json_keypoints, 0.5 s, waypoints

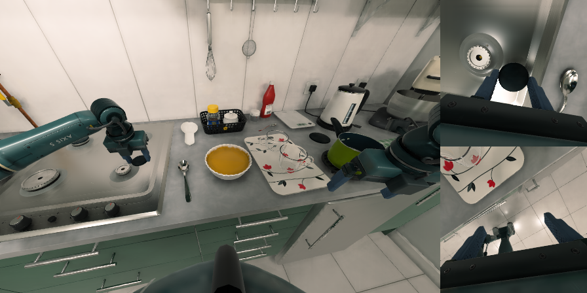R 341 -322 155, 20 -3 -98, -13 -99 0, 110. L 504 319 81, 21 6 -98, 21 -98 -1, 54. Base. Head 2 38. Camera 115 3 452, 79 3 -62, 4 -100 0
{"right": {"points": [316.3, -318.6, 272.7, 349.1, -257.9, 155.1, 332.1, -386.3, 155.3]}, "left": {"points": [479.3, 312.7, 198.1, 511.7, 283.1, 80.4, 496.2, 355.8, 81.3]}, "base": [0.0, 0.0, 0.000], "head": [0.037, 0.664]}

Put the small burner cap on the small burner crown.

{"right": {"points": [316.4, -318.8, 272.5, 349.2, -258.0, 154.9, 332.3, -386.5, 155.2]}, "left": {"points": [477.9, 345.4, 188.8, 509.1, 320.8, 71.1, 495.6, 383.9, 72.0]}, "base": [0.0, 0.1, 0.000], "head": [0.034, 0.664]}
